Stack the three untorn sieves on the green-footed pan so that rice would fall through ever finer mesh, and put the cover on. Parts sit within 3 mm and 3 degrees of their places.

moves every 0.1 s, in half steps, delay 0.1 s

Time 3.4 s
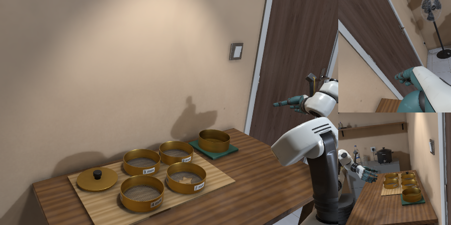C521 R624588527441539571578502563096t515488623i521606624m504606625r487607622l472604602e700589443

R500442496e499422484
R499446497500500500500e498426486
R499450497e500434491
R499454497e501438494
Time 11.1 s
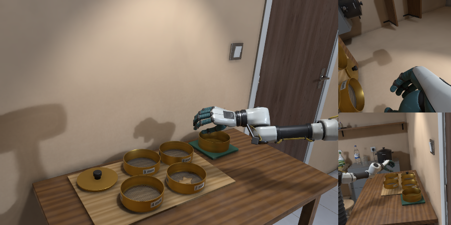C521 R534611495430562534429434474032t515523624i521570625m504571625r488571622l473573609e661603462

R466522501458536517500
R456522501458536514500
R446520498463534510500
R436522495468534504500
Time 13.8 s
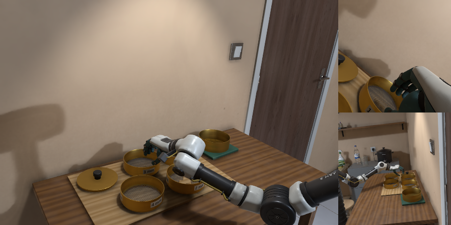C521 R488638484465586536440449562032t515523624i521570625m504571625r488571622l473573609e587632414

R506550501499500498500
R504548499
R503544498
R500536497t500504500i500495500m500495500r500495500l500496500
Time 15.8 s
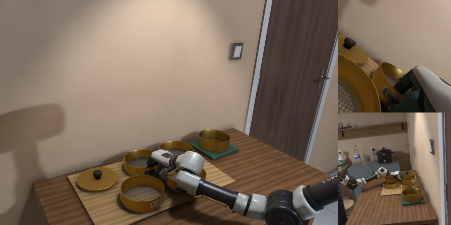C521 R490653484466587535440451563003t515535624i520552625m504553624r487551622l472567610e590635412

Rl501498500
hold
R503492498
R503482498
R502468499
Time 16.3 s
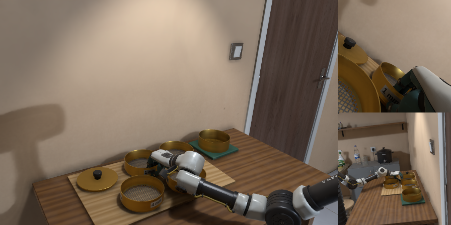C521 R490653484466587535440451563004t516534624i521553625m504553624r488551622l473565610e590636412

R500446497t500511497i500494498m500499500l500499499
R500432497t500513496
R500424497t500514496i500492497
R502428499m500499500
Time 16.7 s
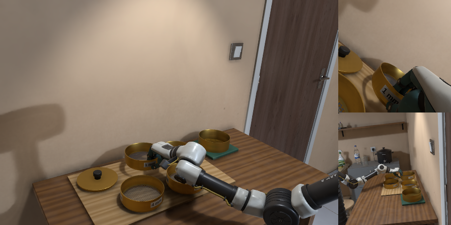C521 R490641484466587535440451563003t516535624i521553625m504552624r488551622l473565609e588634413

R503444498l500501500
R502462496i499494498
R500478497
R500488497
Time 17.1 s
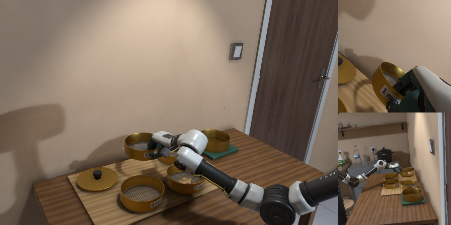C521 R490633484466587535440451563002t516535624i521553625m504551624r488551622l473565609e586632414

hold
hold
R516490508501504502500
R534486522501508502500
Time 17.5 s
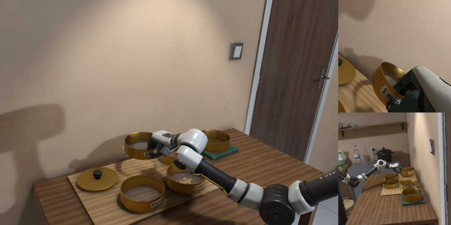C521 R491633484466587535440451563002t516535624i521553625m504551624r488551622l473566609e586632414

R557484540501514502500
R573484550500518500500
R584484559500520500500
R588486564498522501500
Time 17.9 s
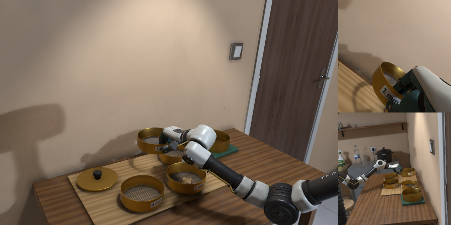C521 R505631495470587539448451570002t515535624i521553625m504551624r488551622l472566609e594634421

R589490565498522501500
R591492564500522500500
R590494563500522500500
R588496564499522498500
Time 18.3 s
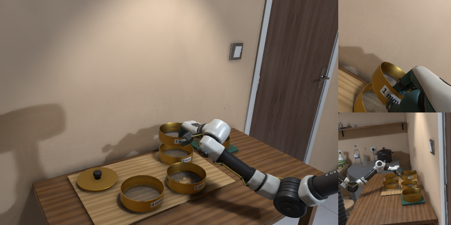C521 R524630509476588541460452578002t516535624i521553625m504551624r488551622l472566609e607635432

R591498567499522498500
R589498565500522500500
R591502564500524500500
R588504564500524500500
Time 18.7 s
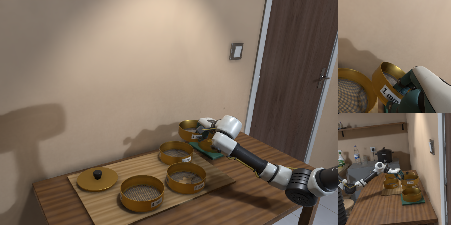C521 R543631524483589543474454585002t516535624i521553625m504551624r488551622l472566609e621632443

R583506560499522498500
R576508555499518498500
R560506540500514500500
R540504527500510500500
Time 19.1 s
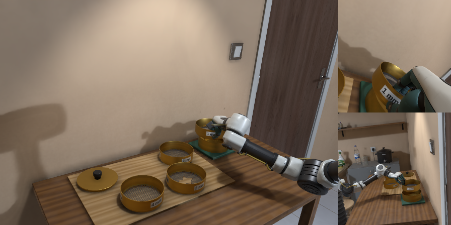C521 R559634536489590543485456588002t516535624i521553625m504551624r488551622l472566609e632627450

R520498510
hold
R500494497503502500500
R500494497
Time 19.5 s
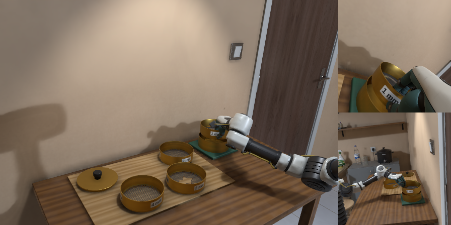C521 R561635538490590543487456589002t516535624i521553625m504551624r488551622l472566609e633626451

Rt499513496i499494498r500496498
hold
R498502494502498499500
R497510492499498498500
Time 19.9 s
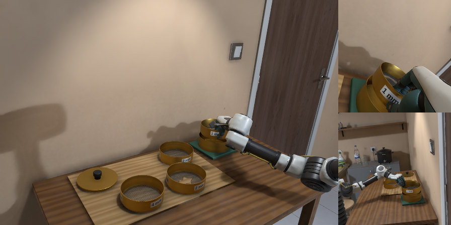C521 R561635538491590544487456589002t515536624i520553626m504551624r487551622l472566609e633627451

R498514494
R499512496
R500508497
R502506496
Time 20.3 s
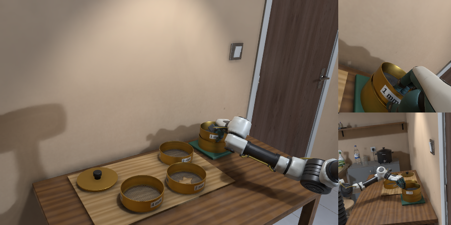C521 R560639537491590542487457589002t515535624i520553626m504551624r487551622l472566609e632628449

R502504496
R502504496500500500500
R502500499
hold
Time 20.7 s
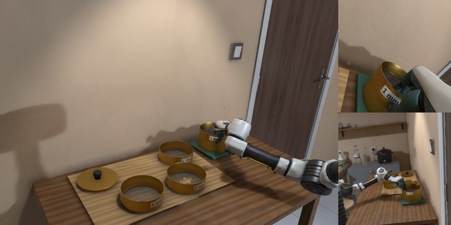C521 R560641537491590542487457589001t515536624i520552625m504551624r487551622l472566609e632628449

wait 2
R502498496500500500500t500506498i500497499r501498499
Rt500499500i500499500r500499500
Rt500498500i500502500m500502500r500502500l500502500
R500498497t500496500i500504500m500505500r500505500l500505500
Rt500490500i500514500m500513501r499518501l500509500
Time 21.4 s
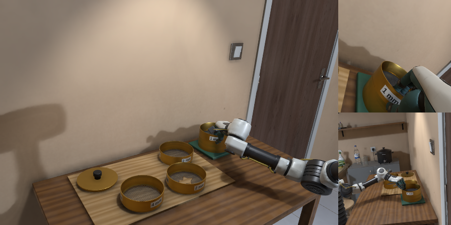C521 R561641537491590542487457589005t515533624i520554626m504553624r487553622l472567609e632628449

Rt500485500i500518499m500515501r500519500l500511500
Rt500491500i500513499m500513501r500513499l501506500
Rt500497500i500506500m500508501r501505499l501499500
R500492497
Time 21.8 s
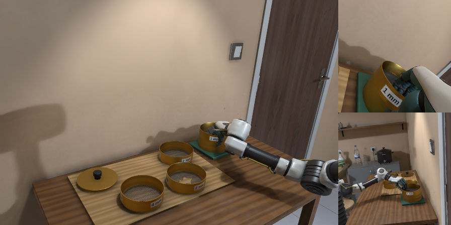C521 R560641537491590542487457589033t515522624i520570625m504568625r487570621l473576609e632629449

R500476497
R500456497
R497434492500496500500
R488426484502490499500
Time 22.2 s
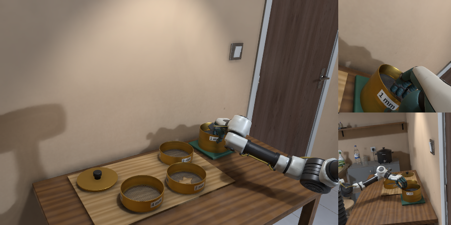C521 R560634537490590542486457589032t515523624i520571626m504570625r488571622l473573609e632626451

R470446470503478500500
R453476458504468502500
R447498452504464502500
R446508451504462502500
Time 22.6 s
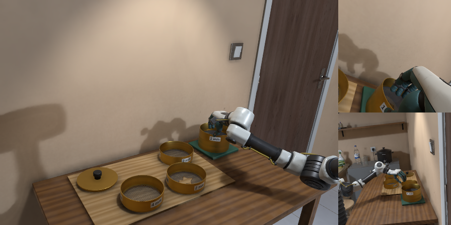C521 R551628529482589541469455584032t515523624i520571626m504570625r488571622l473573609e633626451

R446514451504462502500
R447518452504462502500
R448520454504462502500
R448524454504462502500
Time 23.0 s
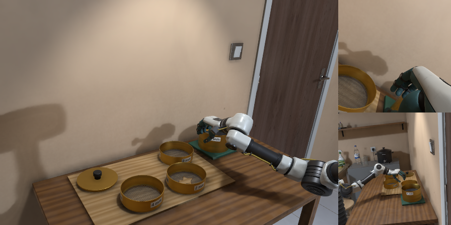C521 R539632520470588537447452570032t515523624i520571626m504570625r488571622l473573609e632630448

R449524456504462502500
R452524459504464502500
R464518469501472502500
R476512478501482502500
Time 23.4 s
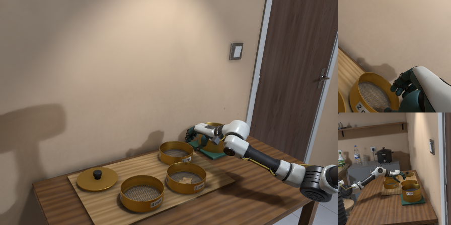C521 R529638512461587531432450554032t515523624i520571626m504570625r488571622l473573609e630633445

R489504488501490502500
R498500494
hold
hold
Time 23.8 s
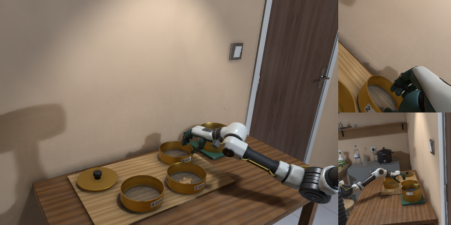C521 R527639510459586529430450551032t515523624i520571626m504570625r488571622l473573609e630633444

R500512497
R502532496
R502546496
R500548497
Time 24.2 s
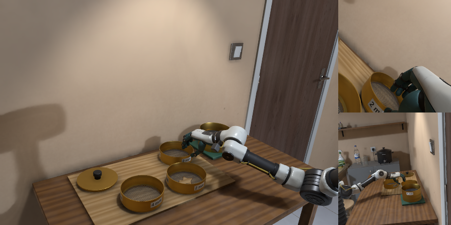C521 R527645510459587529430450551032t515523624i520571626m504570625r488571622l473573609e630635442

R500544497
R502536496t500505500i501494500m500495500r500495500l500495500
R505518496
R506504495i500494500m500495500r500495500l500495500
